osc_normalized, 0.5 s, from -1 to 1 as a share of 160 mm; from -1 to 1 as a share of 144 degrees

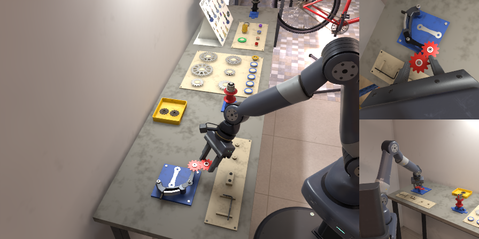R 448 -304 92, 48 -4 -88, -7 -100 0, 51. Base. Camera 838 255 929, -34 -66 -67, -87 49 -4

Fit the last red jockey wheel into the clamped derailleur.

[0.452, 0.069, -0.074, 0.000, -0.001, 0.079, 0.13, 0.000, 0.000, 0.000]
